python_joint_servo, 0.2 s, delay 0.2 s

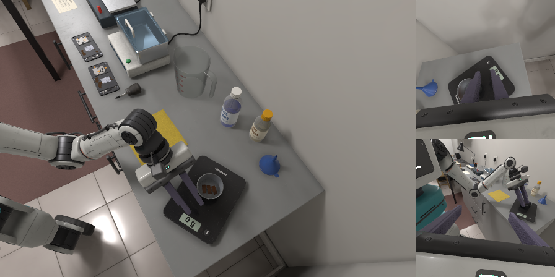R joints 49 34 -27 106 -66 86 -38, 392 -31 1106, -22 88 -41, 98 20 -10, 128. L joints 30 16 9 105 34 -101 140, 579 284 949, 56 -29 -77, -65 -74 -19, 27. Torso joints 369. Camera 600 127 1636, -4 46 -89, 97 25 8
right.servo_j([0.848, 0.590, -0.479, 1.847, -1.161, 1.499, -0.655])
right.gripper.move(0.128)
left.servo_j([0.520, 0.281, 0.159, 1.828, 0.600, -1.771, 2.435])
left.gripper.move(0.027)
torso.move(0.369)

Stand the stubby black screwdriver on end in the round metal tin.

right.servo_j([0.850, 0.590, -0.479, 1.847, -1.160, 1.500, -0.653])
left.servo_j([0.493, 0.750, 0.036, 2.015, 0.941, -1.871, 2.377])
left.gripper.move(0.042)
